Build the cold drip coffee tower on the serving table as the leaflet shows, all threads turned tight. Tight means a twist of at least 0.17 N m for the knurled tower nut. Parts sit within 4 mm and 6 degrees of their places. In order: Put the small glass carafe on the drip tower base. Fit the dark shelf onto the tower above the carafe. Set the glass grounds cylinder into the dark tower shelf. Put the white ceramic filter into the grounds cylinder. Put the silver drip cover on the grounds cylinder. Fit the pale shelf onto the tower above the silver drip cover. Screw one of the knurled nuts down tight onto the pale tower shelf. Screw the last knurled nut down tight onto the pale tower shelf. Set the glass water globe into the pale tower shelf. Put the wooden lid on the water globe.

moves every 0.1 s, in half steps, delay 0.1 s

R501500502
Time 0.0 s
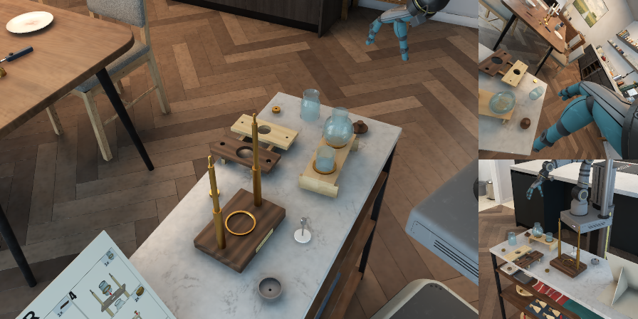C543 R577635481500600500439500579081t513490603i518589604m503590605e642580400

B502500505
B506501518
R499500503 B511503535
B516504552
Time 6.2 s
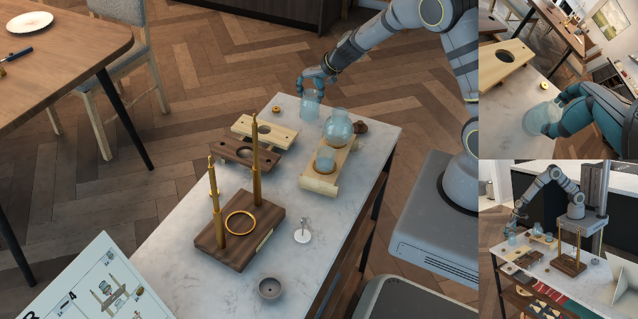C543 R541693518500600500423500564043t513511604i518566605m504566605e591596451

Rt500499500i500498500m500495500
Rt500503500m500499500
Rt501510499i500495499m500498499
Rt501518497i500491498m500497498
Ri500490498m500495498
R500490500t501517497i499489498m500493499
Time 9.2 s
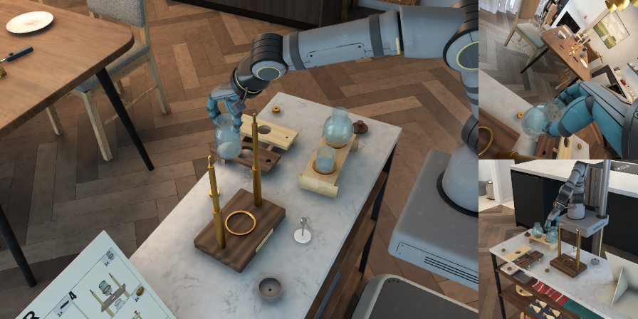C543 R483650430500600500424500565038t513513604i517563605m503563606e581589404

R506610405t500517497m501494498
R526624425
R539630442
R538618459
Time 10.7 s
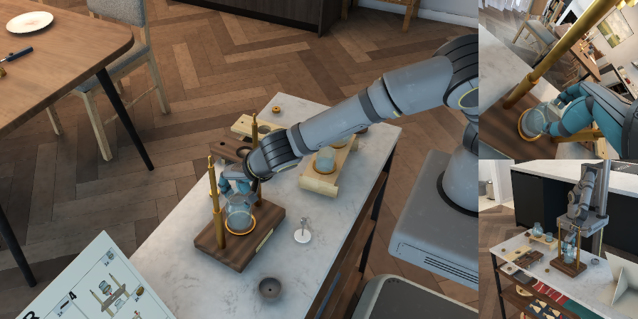C543 R489681413500600500424500565038t512513604i517563605m504564605e578594393

R501504506
R501508504
R500512502
R500512502
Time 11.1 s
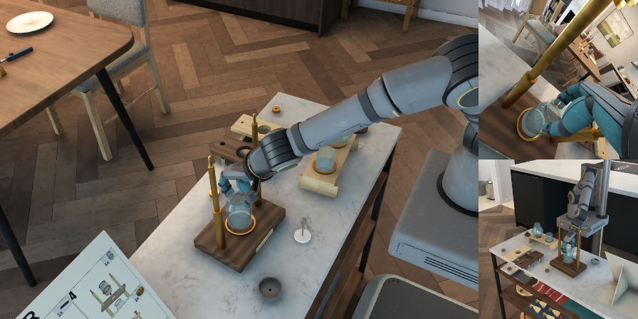C543 R489682413500600500424500565038t512513604i517563605m504564605e578595393

R500512502
R502512502
R502510502
R500510502
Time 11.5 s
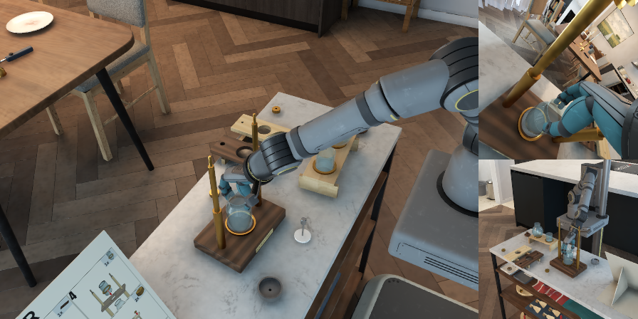C543 R489684413500600500424500565038t512513604i517563605m504564605e577595392

R500508502
hold
Rt502517497
hold
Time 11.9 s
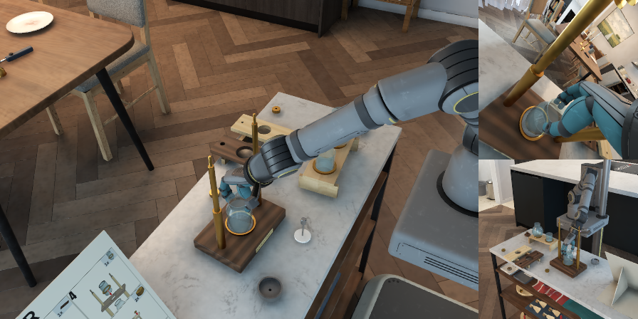C543 R489686413500600500424500565038t512513604i517563605m504564605e576596392

hold
Rt501509499i500495499m500497499
R500498502t499500500i500499500m500500501
Rt499499500i500501500m500501500
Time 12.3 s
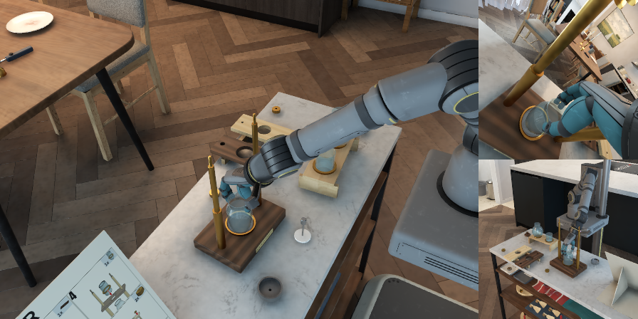C543 R489686413500600500424500565039t513513604i518564605m504564605e576596392

R500494502t499498500i500501500m500502500
R500482502t500498500i500502500m500502500
R500464502t500498500i500503500m500503500
R499432504500492500500t500493500i500509500m500508500
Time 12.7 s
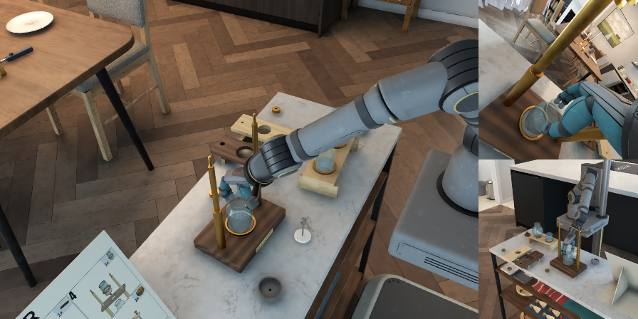C543 R489684413500600500424500565043t512510605i518566605m503566605e577595392

R495402505500482500500t500489500i500513500m500513500
R485372514500466500500t500484500i500517501m500517500
R472354522500452498500t501486499i500513500m500514500
R458352540500438498500t501492499i500508499
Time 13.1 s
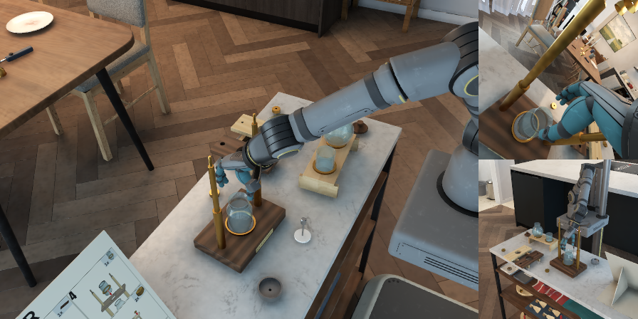C543 R488672414500600500419500559066t512500605i518579606m503578606e581590397

R443364560500428500500
R442402589500420500500t500499500i500501500
R447444612500416502500
R463496629500412502500
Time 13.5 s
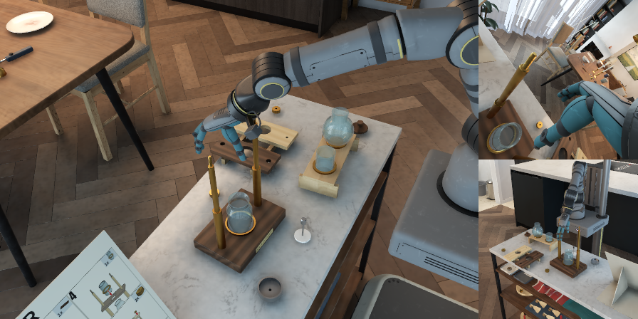C543 R480650423502600500403502523081t513492604i518587605m503586606e581588414

R479534638498412502500
R499570637498410502500
R515594632498410502500
R531612622498412502500
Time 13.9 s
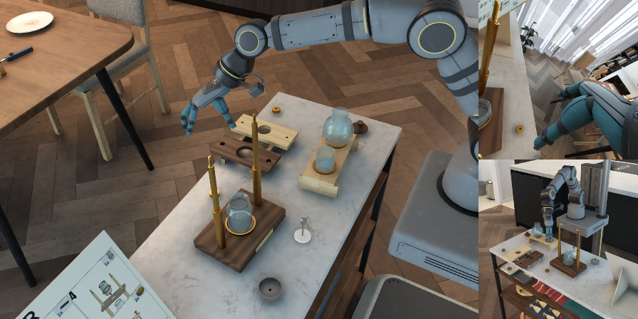C543 R476655443502600501403502476081t513492604i518587605m503586606e573597432

R541624614498414502500
R548630606498420502500
R551632599498426502500
R551628591500436502500
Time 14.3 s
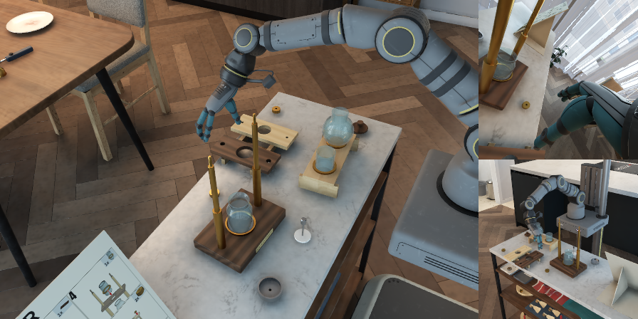C543 R482674461501600500424501435081t513492604i518587605m503586606e568614449

R548618580500446500500
R538592561500462500500
R528566543500474500500
R516536525
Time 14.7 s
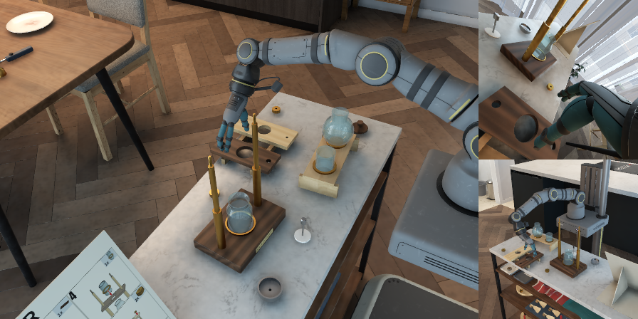C543 R488690472500600500443500418081t513492604i518587605m503586606e566629454

R509518512
hold
hold
hold
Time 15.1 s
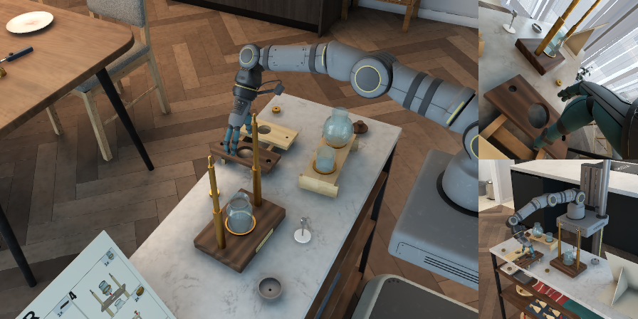C543 R490695475500600500448500414081t513492604i518587605m503586606e565635455

hold
R503506497
R507514496
R513530493
R515542493
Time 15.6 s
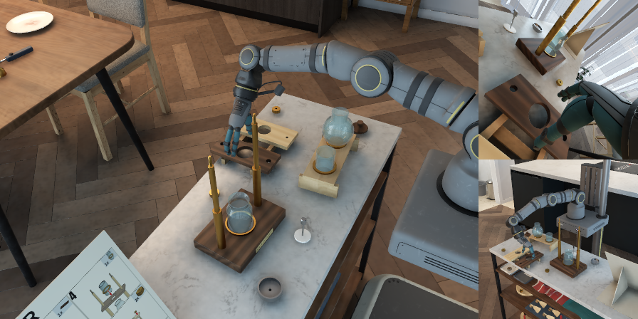C543 R491696475500600500448500414081t513492604i518587605m503586606e565635456

R513544495
R508538498
R504524499
hold
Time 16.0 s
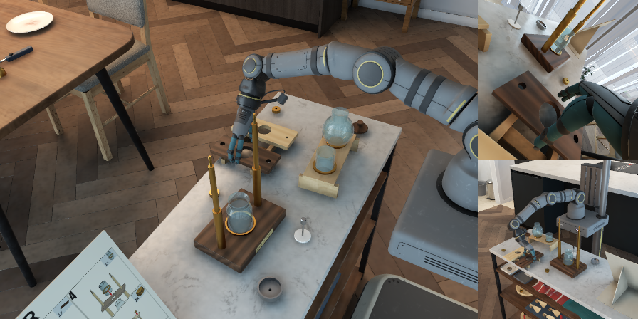C543 R493703474500600500448500415081t513492604i518587605m503586606e566634457

hold
hold
hold
R500500502t500505500i500496500m500496499
R500502502
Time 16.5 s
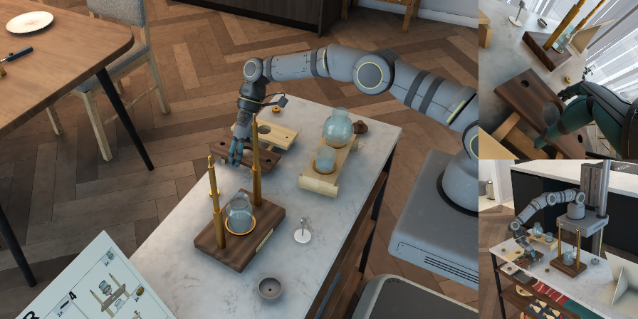C543 R493704474500600500448500415081t513492604i518586605m503586605e566634457

Ri500496500m500495500
Rt500502501i500496500m500494501
Rt500497500i500495500m500494500
Ri500495500m500499500
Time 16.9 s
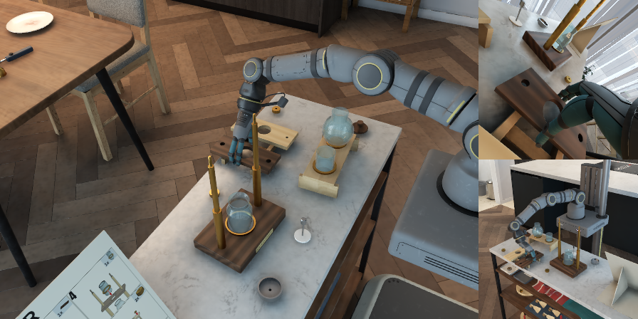C543 R493704474500600500448500415073t513495605i518580605m503580605e566635457

Rt500505502i500497501m500499500
Rt500520503i500490501m500495500
Rt501534502i499481500m500490499
Rt501534500i499477499m500489499
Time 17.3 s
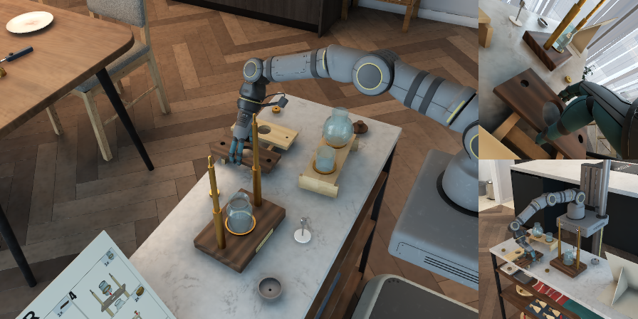C543 R493704474500600500448500415068t513498605i518578606m503578605e566635457

Rt501534499i499476498m500487499
hold
Ri500475498
Ri500476498
R502490500
R502476500
R496446493502508500500
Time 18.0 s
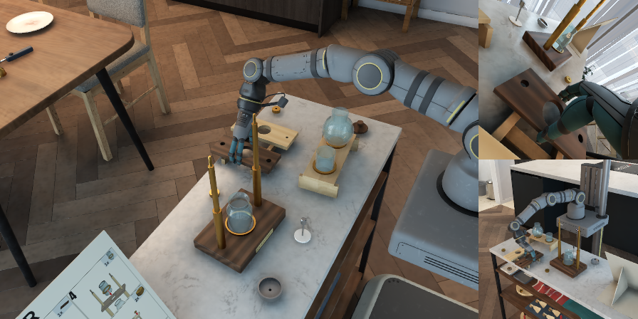C543 R493704474500600500448500415067t512498605i518577606m503578605e566635457

R486410481502518500500e508420482
R474380467500532500500e514394468
R468364456500544500500e519384457
R464358449500554500500
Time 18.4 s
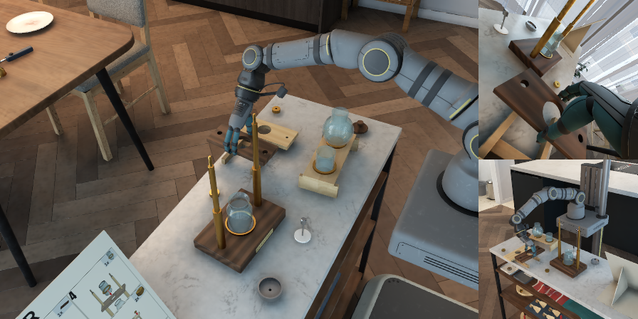C543 R490691471500600501440501420067t512498605i518577606m503578605e567625455

R461356443500560500500
R460354441500566500500
R460356437498570500500
R461356435498574502500
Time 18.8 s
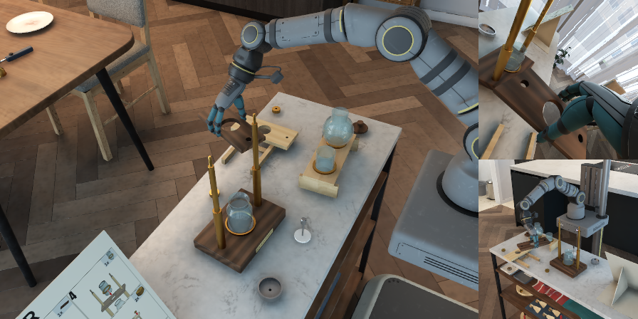C543 R483666461501600501415501448067t512498605i518577606m503578605e573604443

R465358432498576502500
R470358429500578502500
R475362424500580500500t502533499
R487366415500582500500
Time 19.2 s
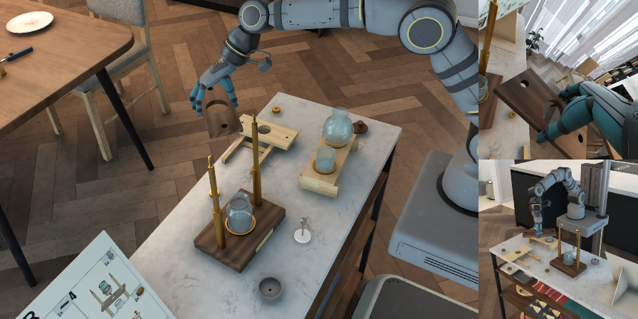C543 R479647451501600501402501481067t512498605i518577606m503578605e576595433

R500374406498582502500
R519394391498580502500
R539426379498576502500
R551464370500568502500
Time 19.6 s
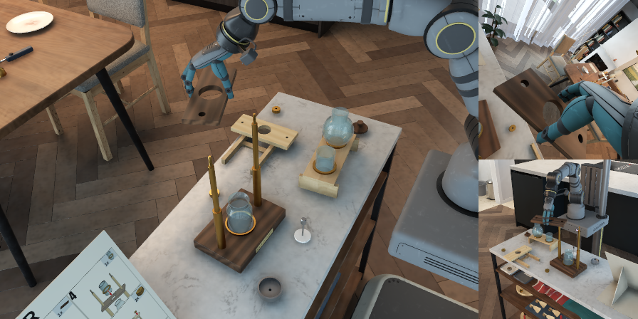C543 R479627434501600500404501529067t512498605i518577606m503578605e582588416

R558500371500560500500
R552526390500548500500
R537540424500534500500
R522538458
